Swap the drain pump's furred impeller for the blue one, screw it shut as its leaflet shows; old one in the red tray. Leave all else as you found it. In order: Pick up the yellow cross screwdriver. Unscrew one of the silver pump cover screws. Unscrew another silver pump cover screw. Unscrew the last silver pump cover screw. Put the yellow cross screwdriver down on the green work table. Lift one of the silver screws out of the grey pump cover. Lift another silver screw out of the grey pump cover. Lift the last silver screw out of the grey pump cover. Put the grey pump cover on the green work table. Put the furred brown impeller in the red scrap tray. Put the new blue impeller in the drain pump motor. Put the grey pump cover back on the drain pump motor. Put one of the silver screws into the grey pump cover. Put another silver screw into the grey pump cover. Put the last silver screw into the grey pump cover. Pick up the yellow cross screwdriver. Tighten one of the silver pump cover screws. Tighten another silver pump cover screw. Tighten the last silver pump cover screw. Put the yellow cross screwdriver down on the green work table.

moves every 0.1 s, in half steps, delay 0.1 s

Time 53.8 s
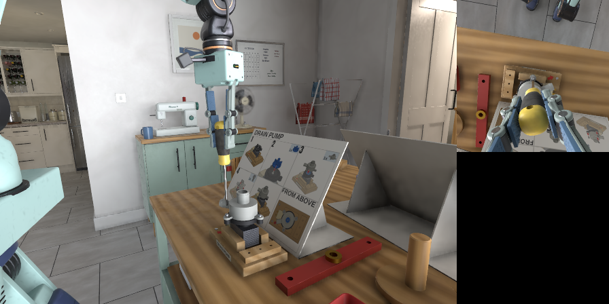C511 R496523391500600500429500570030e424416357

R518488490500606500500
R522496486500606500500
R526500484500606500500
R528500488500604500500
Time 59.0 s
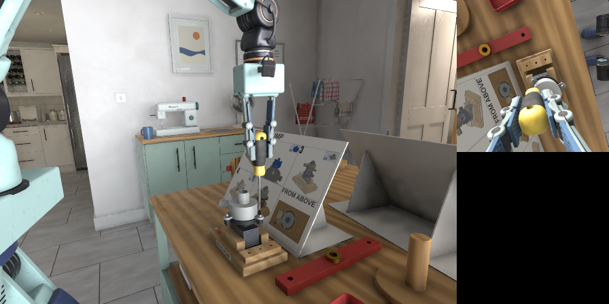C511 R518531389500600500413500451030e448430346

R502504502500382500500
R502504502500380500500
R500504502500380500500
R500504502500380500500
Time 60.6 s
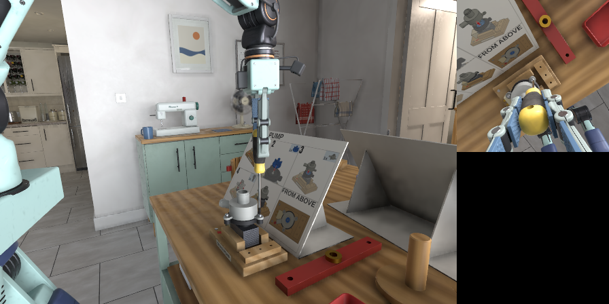C511 R518529391500600500501500400030e453436337

R498500496500618500500
R498498498498620500500
R496498498498620500500
R496498498500620500500
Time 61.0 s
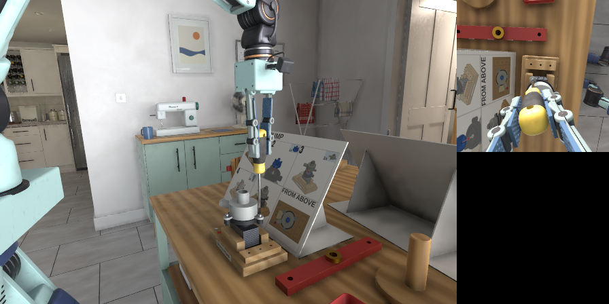C511 R518529390500600500423500437030e449431343

R496500498500618500500e486486522
R496500500500618500500
R496500502498620500500
R496498502498620500500
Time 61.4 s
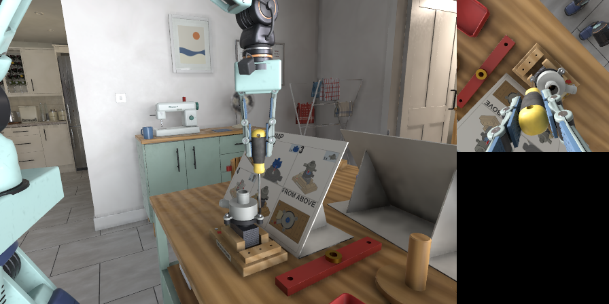C511 R517529389500600500402500521030e446428349

R498498502500618500500
R498500502500620500500
R498500504500620500500
R498500506500620500500
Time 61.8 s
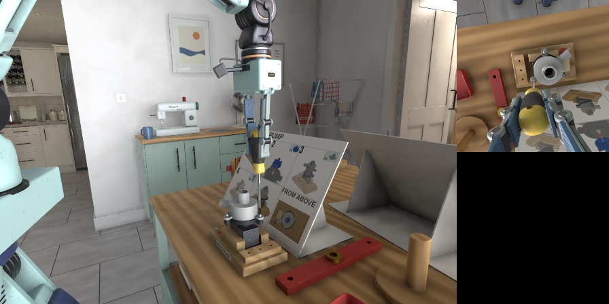C511 R516529390500600500455500590030e443426355

R500500504498618500500e492498520
R502500502498620500500
R502498504500622500500
R502498504500620500500
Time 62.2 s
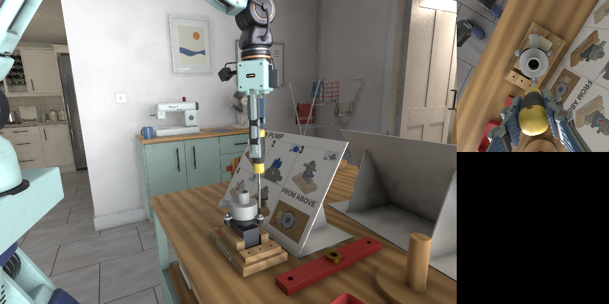C511 R516529391500600500542500591030e441426361

R502500502500618500500
R504500500500620500500
R504500500500620498500
R504500500498620500500
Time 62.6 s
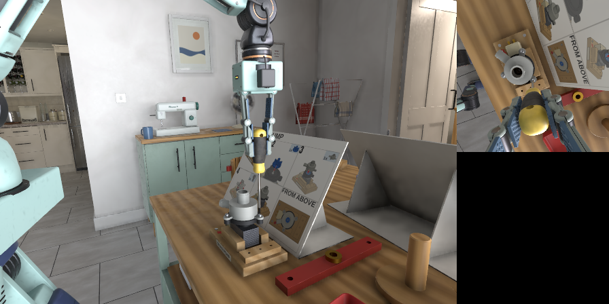C511 R517529391500600500597500524030e440425366

R504500500498620500500
R504500498500620500500
R502500496500620500500
R502504496500612500500e498502516
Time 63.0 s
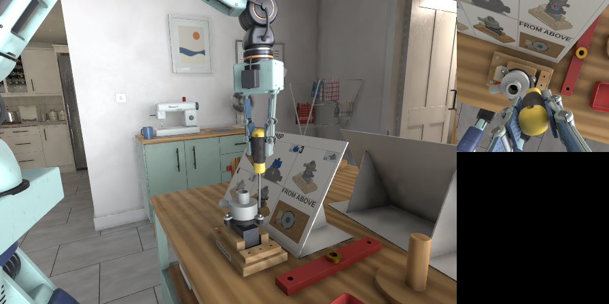C511 R518529391500600500579500439030e439426371

R502508498498570500500
R500510500500518500500
R498506502500454500500
R498502502500406500500
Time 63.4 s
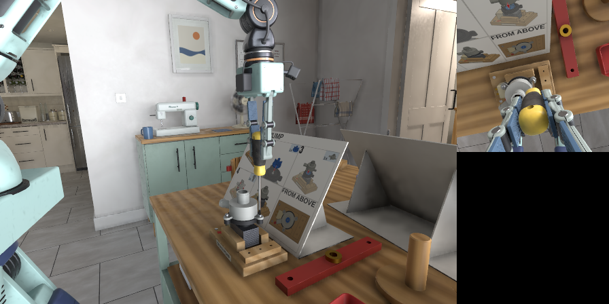C511 R518531390500600500553500415030e439426374

R496502502500384500500
R496502500500380500500
R496502500500380500500
R498502500498380502500
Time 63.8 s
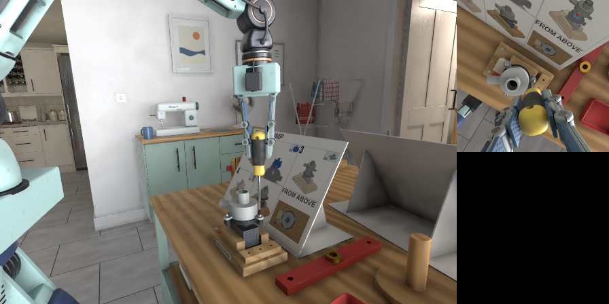C511 R517531391501600500599499484030e439426370

R498502498498380502500
R496502496500380500500
R496502496500380500500e508502468
R498502496498380500500
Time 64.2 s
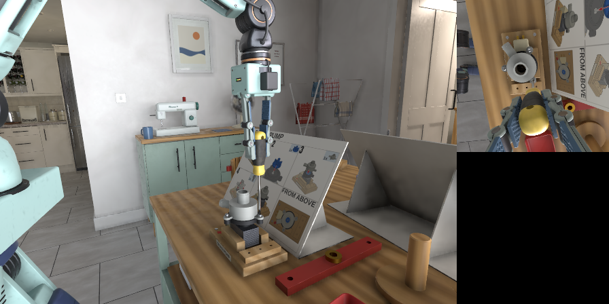C511 R516531391501600501574499567030e440425365

R500502496498380500500
R500502494500380500500
R500502494500380500500
R502502494498380500500
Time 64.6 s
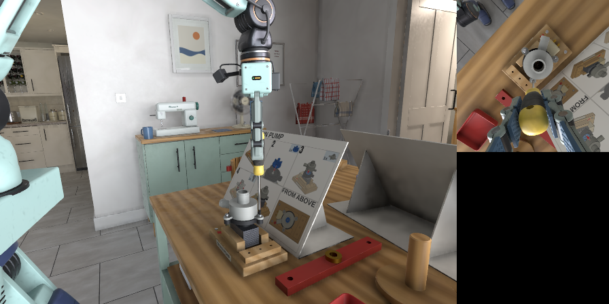C511 R516531390500600501494499600030e442426358

R502502496498380500500
R504502496500380500500
R504502496500382500500e514508468
R504502496500378498500
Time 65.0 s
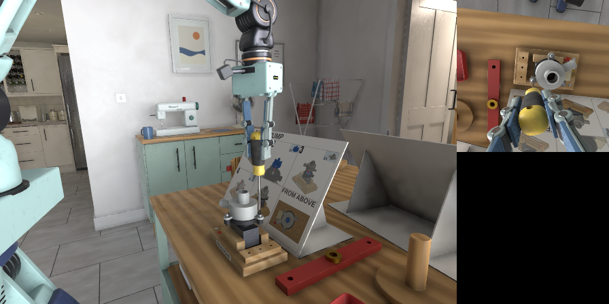C511 R516530390500600500418500558030e444427353

R504502498500380498500
R506502498500382500500
R506502500500378500500
R504502500500382500500
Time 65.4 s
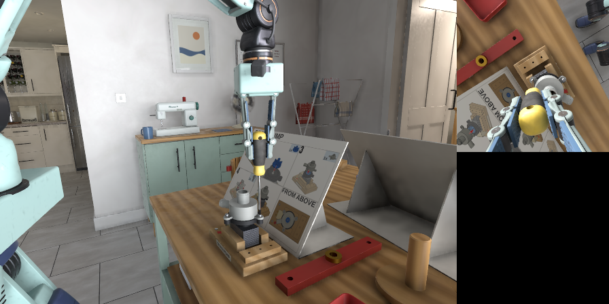C511 R517530390500600500404500471030e447430347

R504502502500382500500e518522468
R504502502500382500500
R502502502500378500500
R500504502500382500500
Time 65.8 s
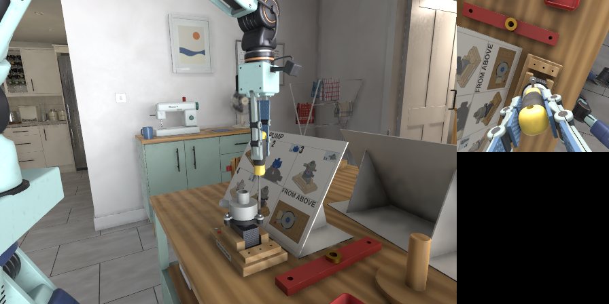C511 R518530390500600500462500407030e451434341

R500504504500380500500
R500504502500388502500
R500504500500430502500
R500504500500476502500
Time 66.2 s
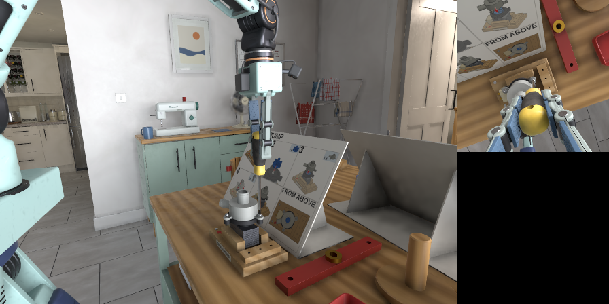C511 R518530391500600500543500410030e455438335

hold
hold
R498496500
R498490498500508500500
R498488498500550500500
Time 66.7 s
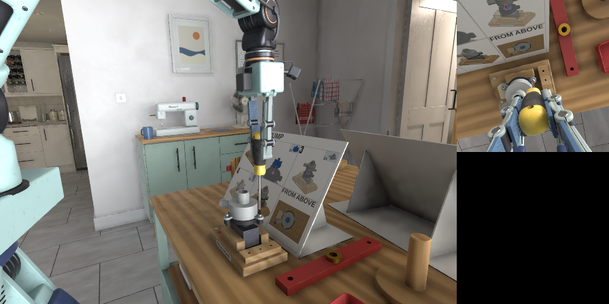C511 R518530391500600500547500412030e455439334

R500494498500596500500e488482518
R500498498498616500500
R500500496498618500500
R498498496500620500500
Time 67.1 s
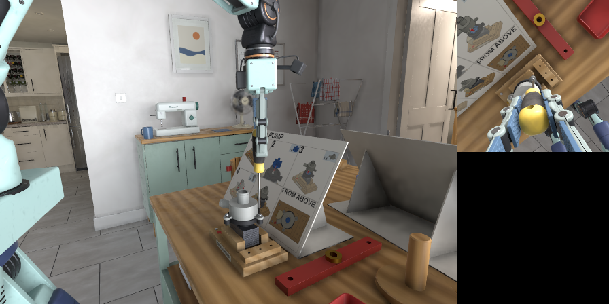C511 R518529390500600500491500400030e453436338

R496498498500618500500
R496498498500620498500
R496500498498620500500
R496500498498620500500
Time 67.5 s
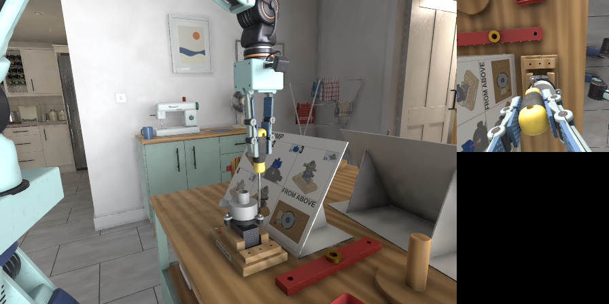C511 R518529390500600500416500445030e448431344

R496500500500620500500
R496498502500618500500e486490522
R496498502500618500500
R498500502500620500500
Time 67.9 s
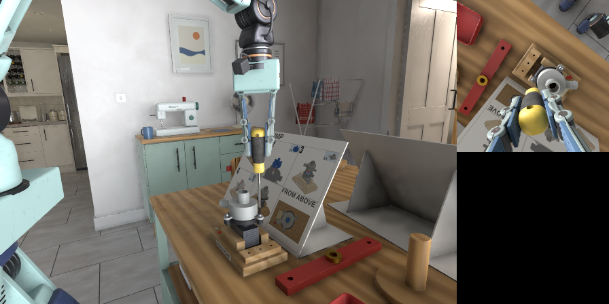C511 R517529390500600500405500531030e445428350

R498500504500620500500
R498498504500620500500
R500498504500618500500
R500500504500618500500
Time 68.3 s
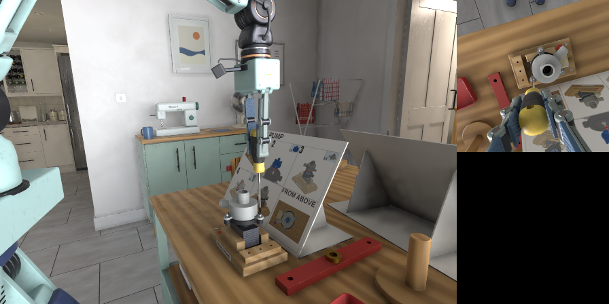C511 R516529390500600500466500594030e442426356

R500500504500620500500
R502500504500622500500
R502500502500618500500e498500518
R504500502500618500500
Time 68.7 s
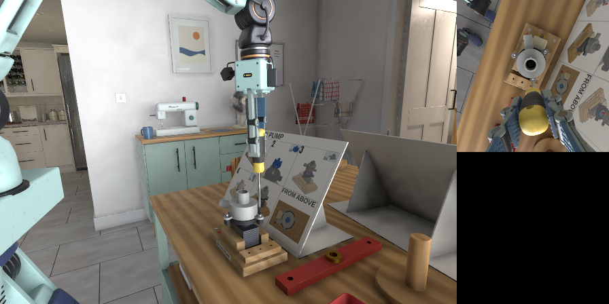C511 R516529391500600500552500585030e440425362

R504498500500620500500
R504498500500618500500
R504500500500620500500
R502500498498618500500
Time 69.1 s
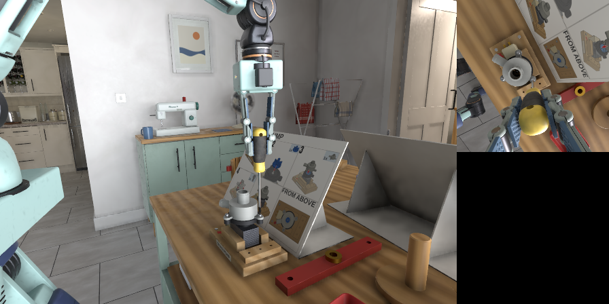C511 R517529391500600500599500512030e440425366

R502500498498620500500
R502502498500620500500
R502504496500610500500
R502508498500568500500
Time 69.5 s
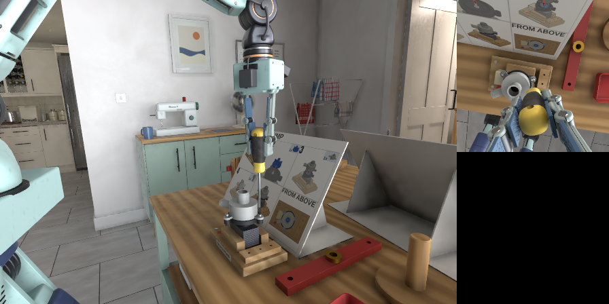C511 R518529391500600500571500430030e438426372

R500510500500516500500
R498508500500454500500
R498502502500406500500
R498502502500386500500e510498472
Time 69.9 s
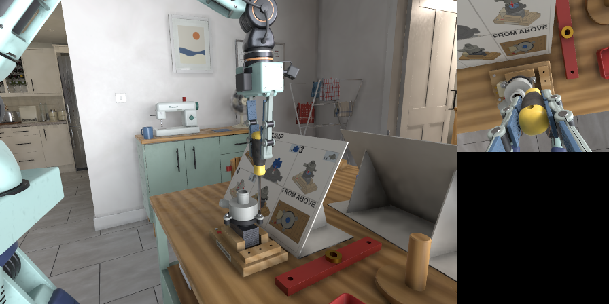C511 R518530390501600500560500420030e439426373

R498502502500380502500
R496502500500378500500
R496502500500378500500
R496502498498380500500
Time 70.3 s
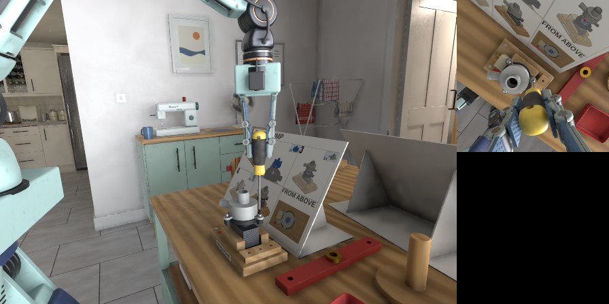C511 R517530391500600500600500495030e440426368

R498502498498382500500
R498502496500382500500
R498502496500380500500
R498502496498380500500e510504470
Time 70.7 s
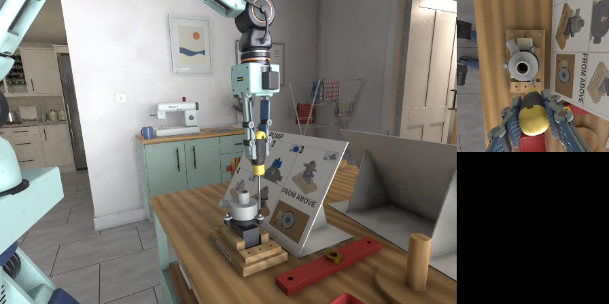C511 R516530391500600500567499575030e441425363

R500502496498380500500
R502502494500378500500
R502502494500380500500
R502502496500382500500
